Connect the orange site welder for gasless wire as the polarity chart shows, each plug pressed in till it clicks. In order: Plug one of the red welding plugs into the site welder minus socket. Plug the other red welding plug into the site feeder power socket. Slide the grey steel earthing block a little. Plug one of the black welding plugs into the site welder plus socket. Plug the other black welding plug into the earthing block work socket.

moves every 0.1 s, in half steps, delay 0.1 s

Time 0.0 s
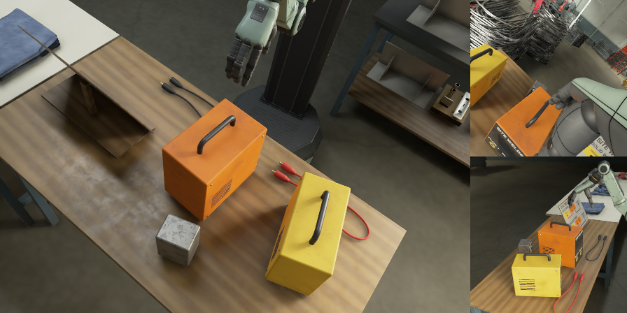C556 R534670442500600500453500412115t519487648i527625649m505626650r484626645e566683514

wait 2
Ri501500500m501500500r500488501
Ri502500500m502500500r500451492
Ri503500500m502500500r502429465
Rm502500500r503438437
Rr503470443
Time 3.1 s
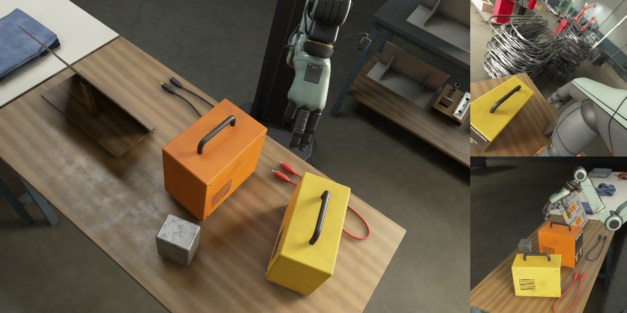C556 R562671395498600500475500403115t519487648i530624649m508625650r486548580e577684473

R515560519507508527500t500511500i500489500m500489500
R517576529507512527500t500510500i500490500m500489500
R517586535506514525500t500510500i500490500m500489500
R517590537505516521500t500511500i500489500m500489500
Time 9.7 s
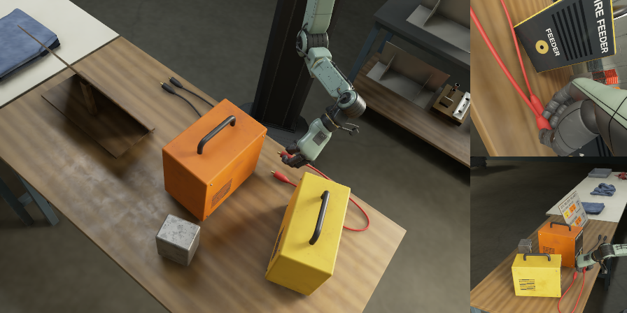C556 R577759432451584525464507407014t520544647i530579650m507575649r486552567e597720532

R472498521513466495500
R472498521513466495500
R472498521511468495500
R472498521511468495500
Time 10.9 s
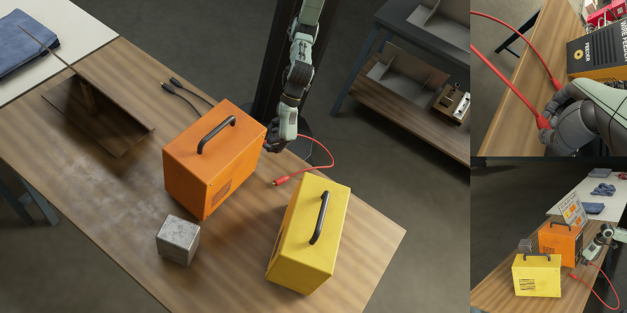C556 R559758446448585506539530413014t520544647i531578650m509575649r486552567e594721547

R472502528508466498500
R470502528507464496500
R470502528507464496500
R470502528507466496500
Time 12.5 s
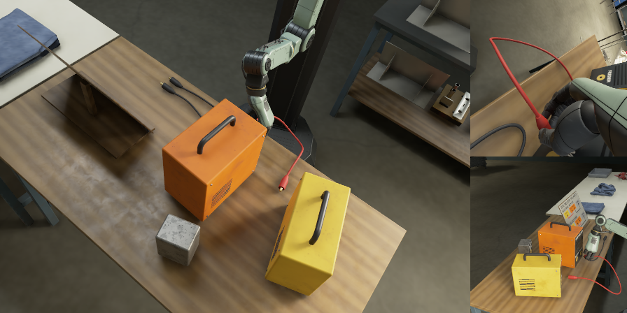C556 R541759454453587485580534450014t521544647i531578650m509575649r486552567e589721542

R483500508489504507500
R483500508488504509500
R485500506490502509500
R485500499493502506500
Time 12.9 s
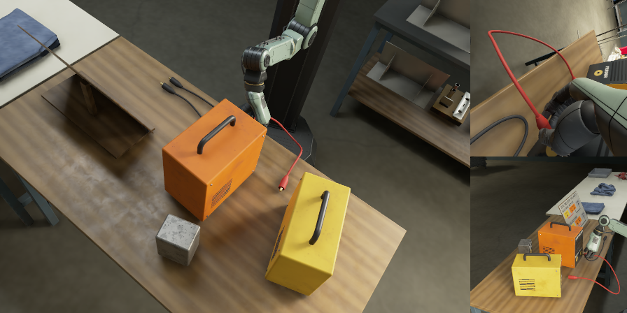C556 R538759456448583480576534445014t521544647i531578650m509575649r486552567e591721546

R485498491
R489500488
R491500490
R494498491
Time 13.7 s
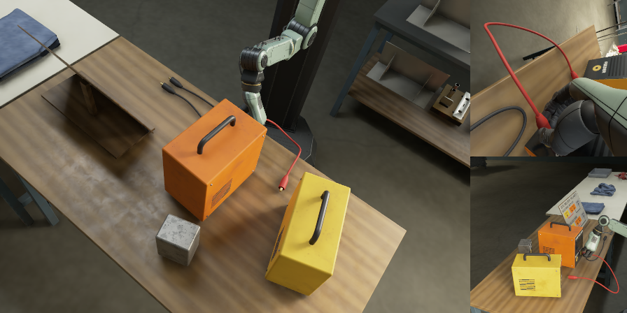C556 R534759453446582478575534444014t522544647i531579650m509575649r486552567e590721545

hold
Rt501524490m498485493
R496500499
R501500504
R503500505
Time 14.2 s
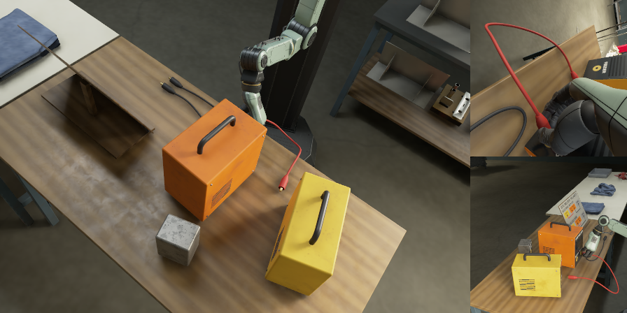C556 R534759454447582478575534444014t522544647i530579650m508575649r486552567e590721545

R505504503
R502504500
R499502496
R494500493
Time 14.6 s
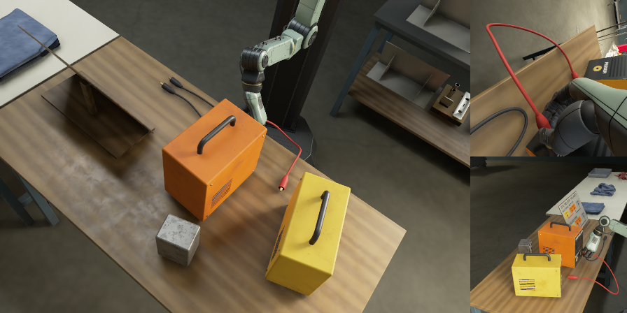C556 R535760454446581478575534443014t522544647i530579650m508575649r486552567e591721546

R494500493
R492498494
hold
Rt500524490
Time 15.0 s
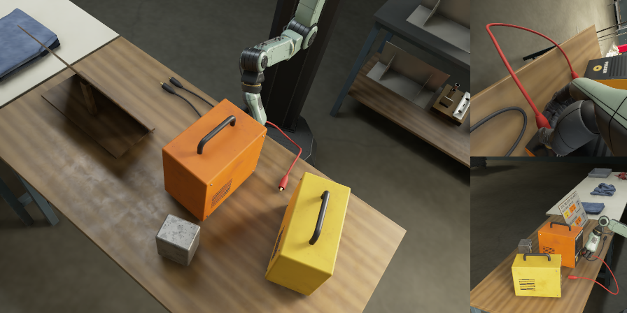C556 R534760453446582478575534444014t523544647i530579650m508575649r486552567e590721545

hold
hold
R498500500
R503500505
R503496505
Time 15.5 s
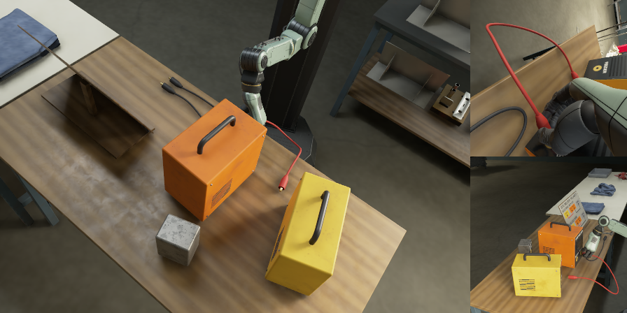C556 R534760454446582478575534444014t522544647i530579650m508575649r486552567e591721545

R502492501
R500492498
R495496495t499524490
R494500493
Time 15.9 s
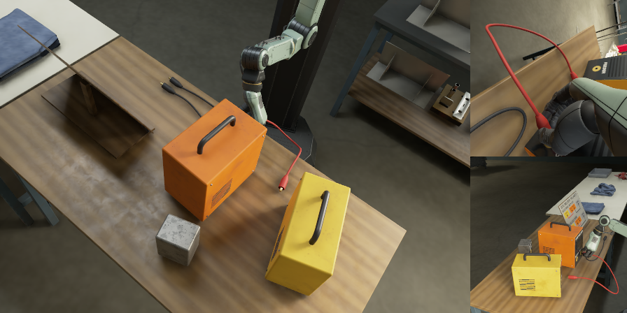C556 R534758454446581478575534443014t522544647i530579650m508575649r486552567e591721545

R494500493
R494500493
hold
hold
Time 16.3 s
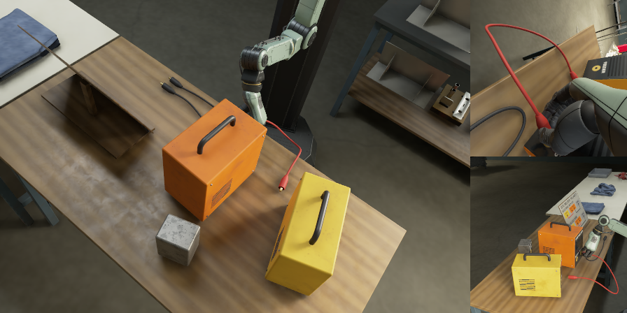C556 R534759453446582478575534443014t522544647i530579650m508575649r486552567e590721545

hold
hold
R498500500
R503500505
R505504503
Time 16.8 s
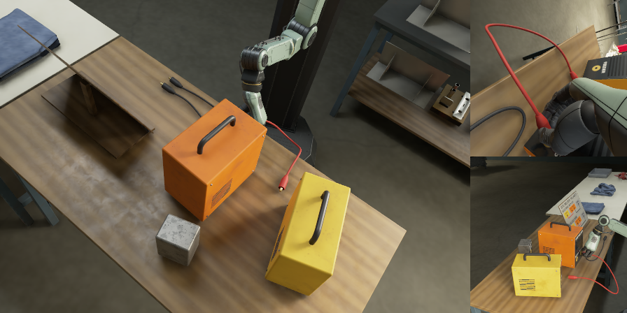C556 R534758454446581478575534443014t521544647i530579650m508575649r486552567e591721545

R504506501
R500502498
R495500495
R494500493
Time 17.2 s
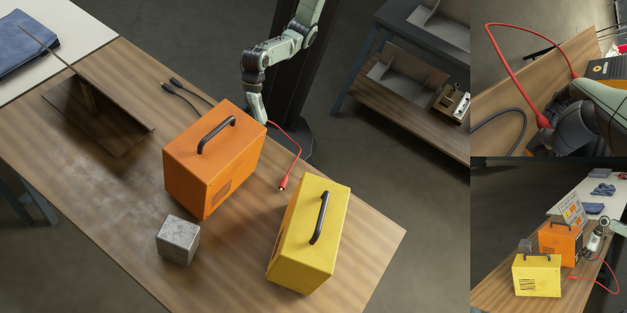C556 R535759454446581478575534443014t521544647i530579650m508575649r486552567e591721546

R494500493
hold
hold
hold
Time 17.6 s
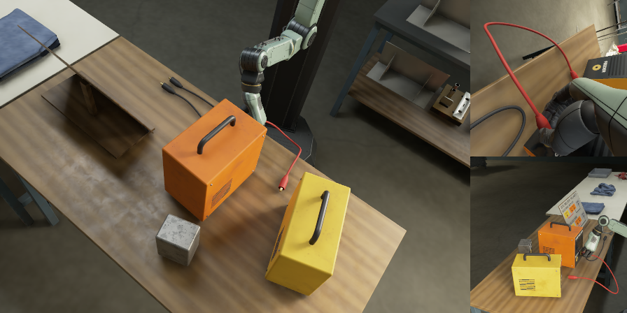C556 R534759453446581478575534443014t521544647i530579650m508575649r486552567e590721545

hold
R494502493t499523491
R490500492
R487500491
R487500489
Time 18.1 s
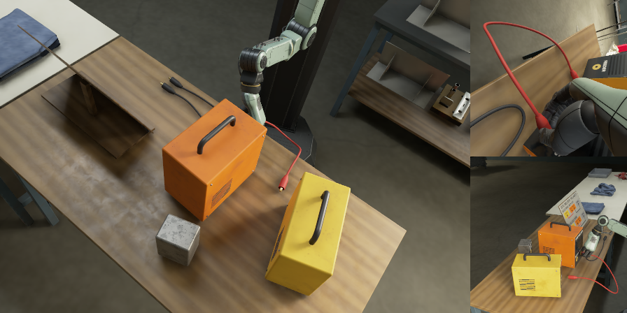C556 R533759452446582478575534443014t521544647i530579650m508575649r486552567e589721544

R485498489
R483498488
R480500484
R480500484
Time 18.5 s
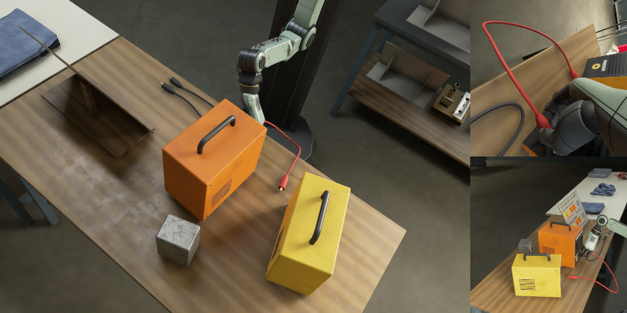C556 R532759451447582478575534444014t521544647i531579650m508575649r486552567e588721542

Rt502523491i498484495m499487495
hold
hold
R490502492t500512496i499491498m500493497
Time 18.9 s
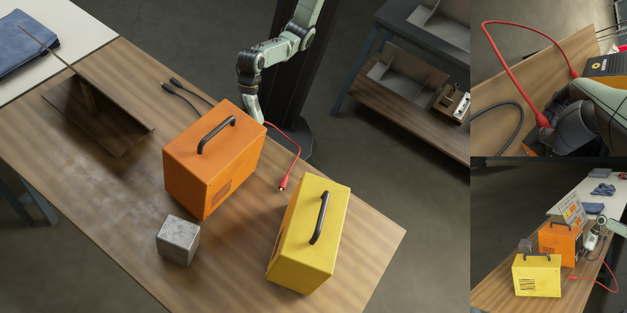C556 R532759451447582478576534444014t522545647i531580650m508575649r486552567e588721542

R495502495t499500500i499500500m500499500
R500502498t499499500m500501500
R502504501t499499500i499500500
R502504501t499499500i500500499m500502500
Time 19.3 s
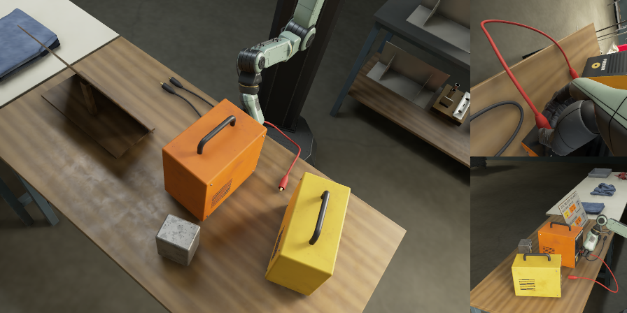C556 R532759451446581478575534443016t522543647i531581651m508576649r486552567e588721542

Rt500499500i500501500
Rt500495500i500505500m500505500r500500501
R502498500t499486501i500507500m500508500r500498505
R509484502t498483501i500505500m500506500r500496508
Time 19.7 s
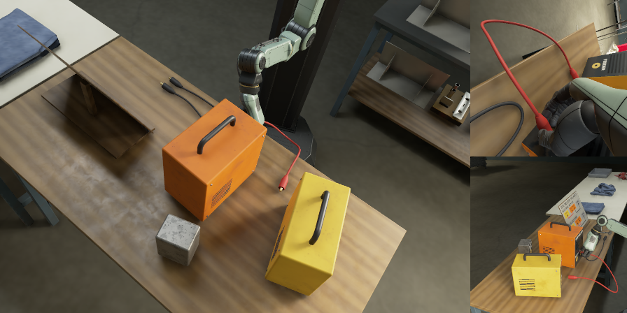C556 R532759451446581478575534443023t521540647i531584650m508579649r486552567e589721543

R518466506t498489501i500501499r500497508
R529450507t499496501i500498500r500498507
R536442505498500499500t500501500m500501500r500500505
R547458489495496495500i500498500
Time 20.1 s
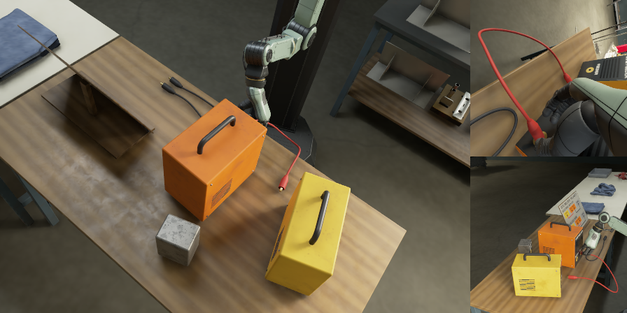C556 R537750452446581478575534443040t520526649i531586650m508584650r486548577e590721544

R558484469491494490500t500501500r500500502
R567504453488492484500
R569514444487490481500
R568516440485490479500
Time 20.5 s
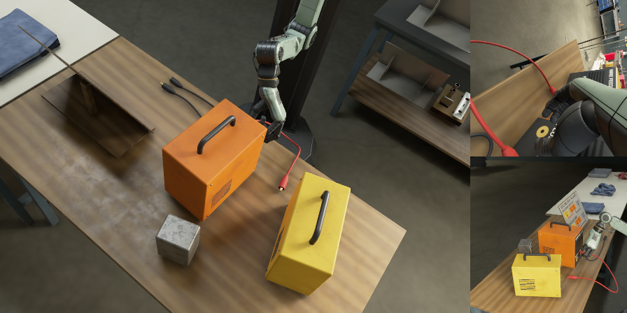C556 R551748444454584469580523445038t520528649i531585650m508585650r486548580e591721544

R567516436485492479500
R561516431485492481500
R554514427485492481500
R543512425485492481500
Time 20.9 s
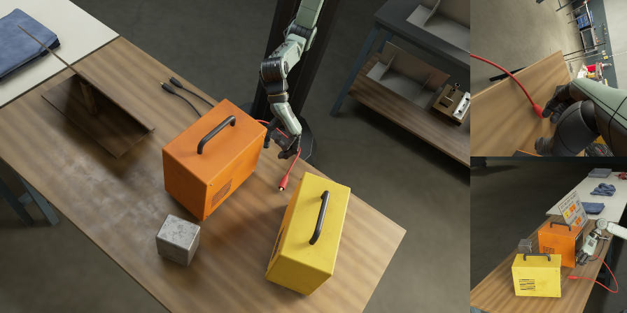C556 R565751430469585459585506448038t520528649i531585650m508585650r486548580e590721541

R531510424486492483500
R522508437486494487500
R514506455490496492500
R507502478495498495500
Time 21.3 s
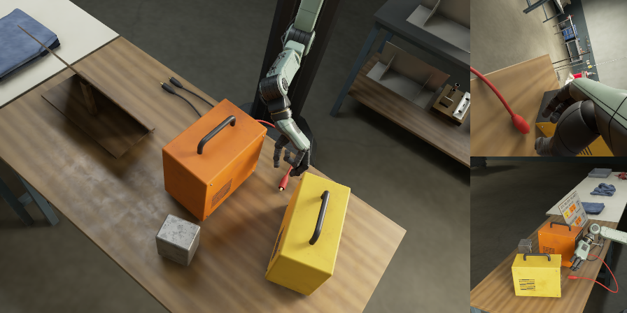C556 R573753414480584450588493453038t520528649i531585650m508585650r486548580e587720533

R502500493
hold
hold
R502516501500496500500
R505532503502494500500
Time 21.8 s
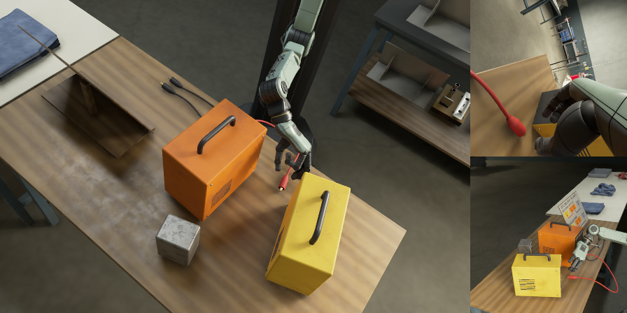C556 R573754413482584448588491454038t520528649i531585650m508585650r486548580e587719531

R505542505503492497500
R507548504501492498500
R505548503502494500500
R505542503
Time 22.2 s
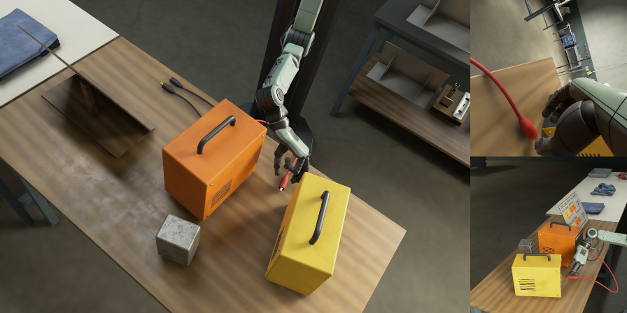C556 R575762413485585449590490458038t520528649i531585650m508585650r486548580e586719531

R502532501
R500526502
R500514502
hold
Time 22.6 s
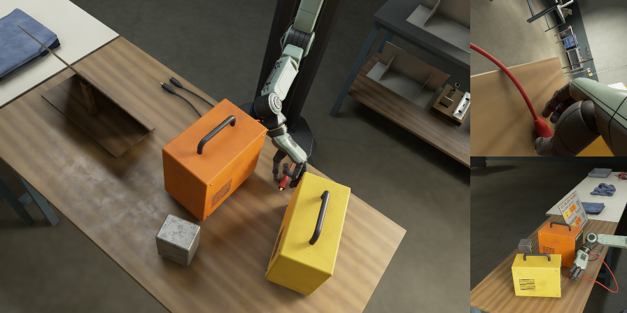C556 R575771414486585449591491459038t520528649i531585650m508585650r486548580e586719531

hold
hold
R498500499t500503500i500497500m500497500
R497500497t500505500i500496500m500496500
R497500497i500496500m500496500
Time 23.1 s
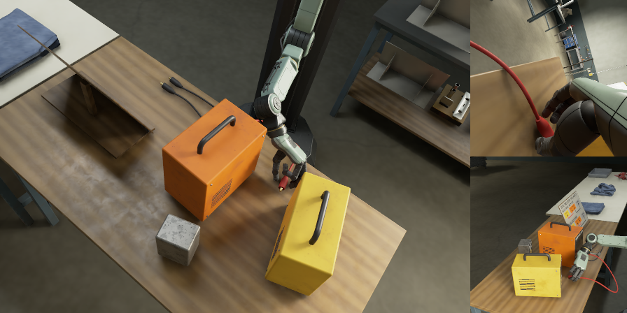C556 R575771414486585449591491459035t519529649i531583650m508584650r486548580e586719531

R495500497t500504500i500496500m500496500
Rt500504500i500495500m500496500
Rt500504500m500496500
Rt500504500i500495500m500496500
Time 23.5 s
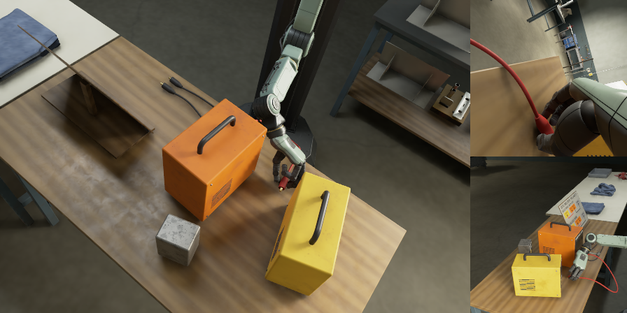C556 R574770413486585449591490459024t520535649i530578650m508578650r486548580e586719530

Rt500504500i500495500m500496500
Rt500504500i501500500m500496500
Rt500504500i500501500m500496500
Rt500499499m500495500
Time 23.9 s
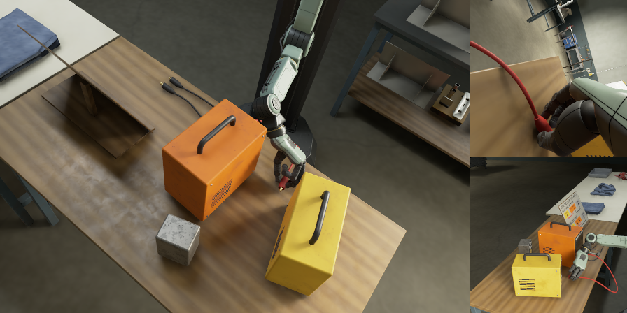C556 R575770413486585449591490459018t520538649i531577650m508574650r486548580e586719530

Rt500506498i499495499m500498499
Rt501514496i499490498m500495498r500500497
Rt501512497i499493498m500497498r500500496
Rt501512497m500496498
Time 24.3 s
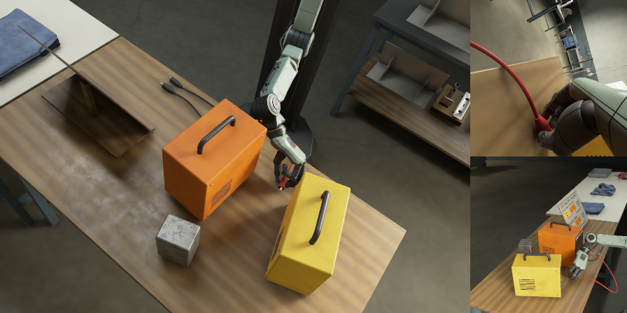C556 R575770413486585449591490459016t519539648i531576650m508573650r486548578e586719530

Ri499493498m500495498r500501497
Rt502513496i499492498m500494497r500501497
Rt502514496i499491498
hold
Rt502516495i499490497m499493497r500501498
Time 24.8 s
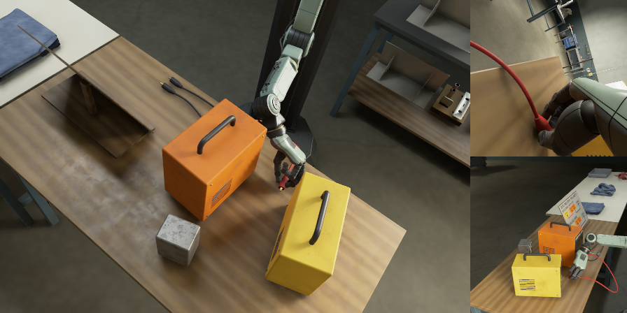C556 R575770413486585449591490459015t519540648i530576650m508573649r486549573e586719530

hold
Rt502518495i499489497m499492497
Rt503519494m500491497r500500499
hold
Rt503521493i498488496m499490496r500500499
hold
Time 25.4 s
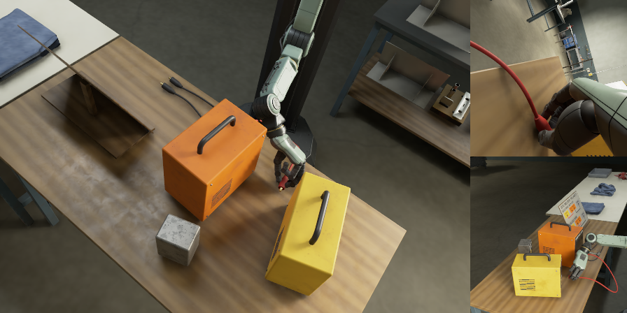C556 R575770413486585449591490459015t519540648i531575650m508573650r486550571e586719530

Rt503523492i498487496m499489495r500501499
hold
R500490502t504524491i498486495m500489494r500501498
R503474503t504525491m500488494
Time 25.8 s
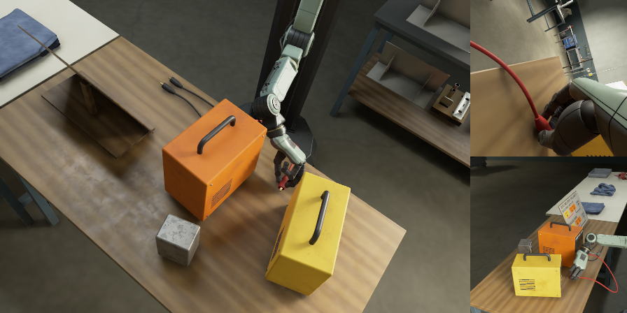C556 R575770414486585449591490459015t519540648i531575650m508573650r486551570e586719530

R508456506t503524492m499489495
R515442509502498501500t503520493i499489496m499490495r500500499
R532456504509494510500t503521493i499488496r500500499
R557482496513492519500t504524492i499487496m500489495
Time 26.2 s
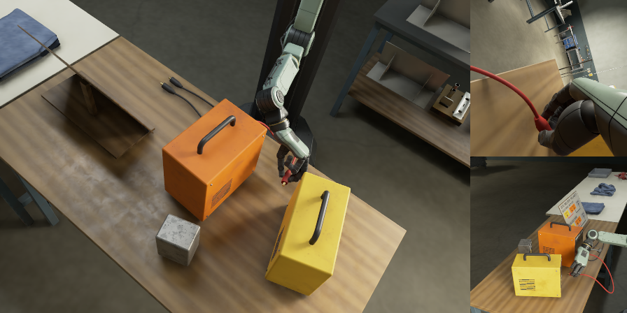C556 R576762415486585450591491460015t519540648i530575650m508573649r486551569e587719532

R571498487516490525500t504527490i498485495m500488494
R575500477519490526500t504529489i497484495m499486494
R574500475519492526500
R572498476517492527500
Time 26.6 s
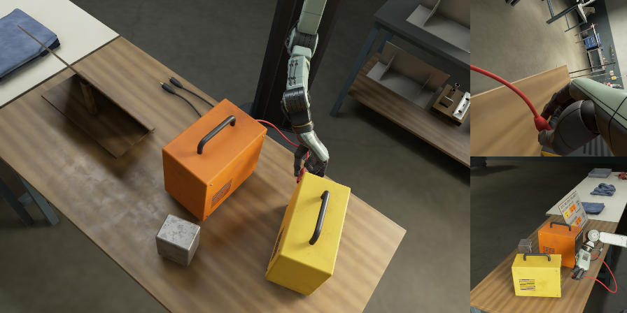C556 R590760413474587459593512466014t519540648i531575650m508573649r486551568e590718526

R562496474514492523500t505528489i498484494
R547496472511494518500
R521498470506496509500
R501500469
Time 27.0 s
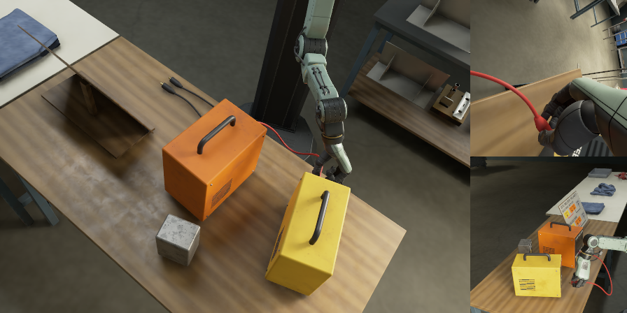C556 R603759406459585467590534474014t519540648i531575650m507573650r486551568e596714512

R492500477500500500500
hold
hold
hold
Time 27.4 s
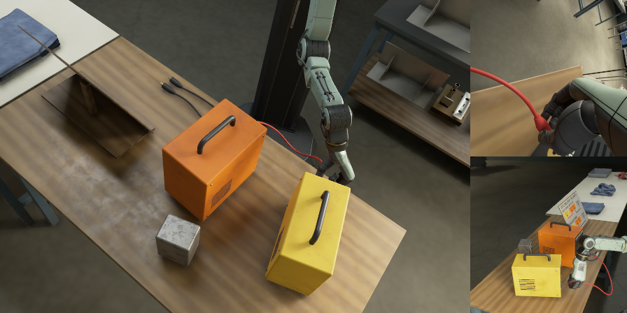C556 R602759403458585467590534474014t519540648i531575650m507573650r486551568e596713509

hold
R493502498496502501500
R488502493490504502500
R487502491488506503500
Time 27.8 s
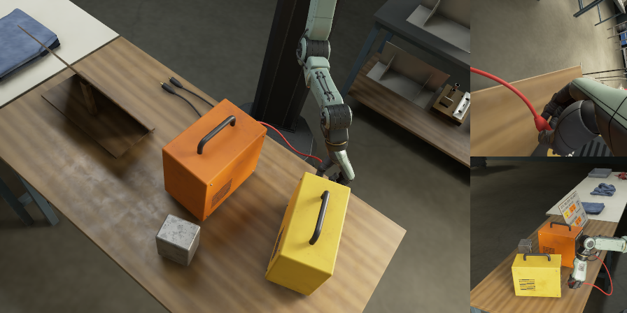C556 R601760402458584466590534473014t519540648i531575650m507573650r486551568e595713511

R487502491488504503500
R488502486492502502500
R490502484496502501500
R494500485
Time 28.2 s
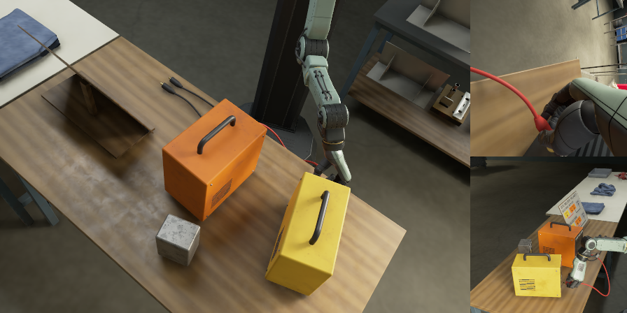C556 R599760400455581461589534468014t519540648i531575650m507573650r486551568e595714512

R497498488
R498498490
R496498491
hold
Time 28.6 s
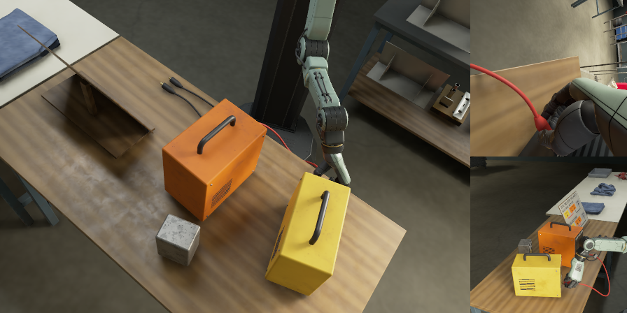C556 R598760397455580461588534468014t520541648i531575650m508572649r486551568e595713510

R496500491
hold
hold
hold
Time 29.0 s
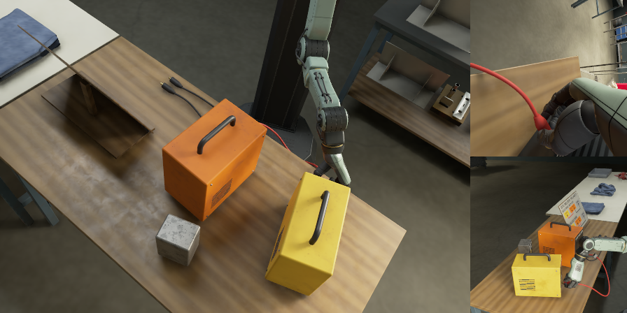C556 R598760397455581461588534468014t521541648i531576650m508572649r486551568e595713510

R498500500
R499500506
R499498506
R499496504
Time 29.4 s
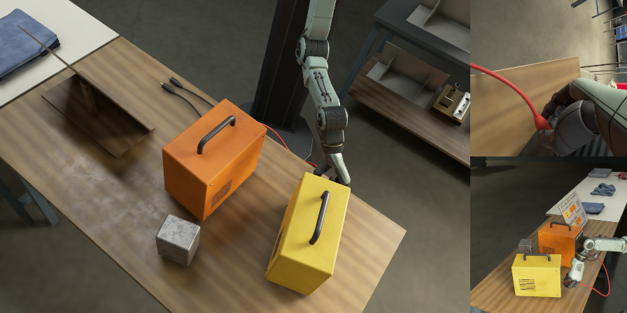C556 R598760398455580461588534467014t520541648i531575650m507573650r486551568e595713511

R498496499
R499498494
R498500490t502527489i497483494m500486493
R496500493
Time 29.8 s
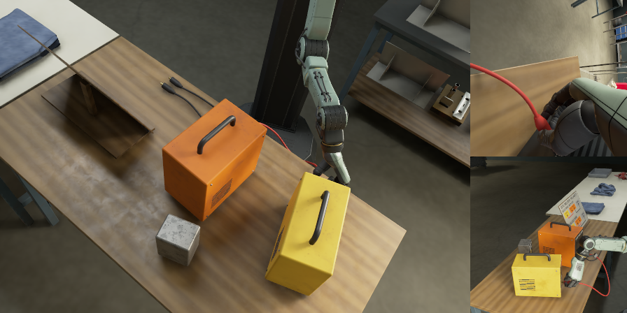C556 R598760397455580461588534468014t520541648i531575650m507573650r486551568e595713510

R497500495
hold
hold
hold
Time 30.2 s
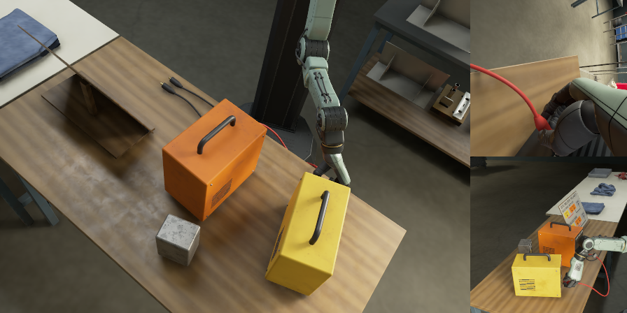C556 R598759397455580461588534468014t520541648i531575650m508573650r486551568e595713509

hold
R495500495
R494500491
R491500488
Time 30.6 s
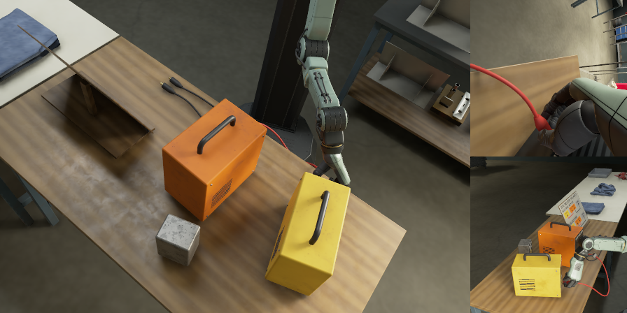C556 R597759396455580461588534468014t520541648i531575650m508573650r486551568e595713509

R491500488
R490498486
R488498484
R486498483
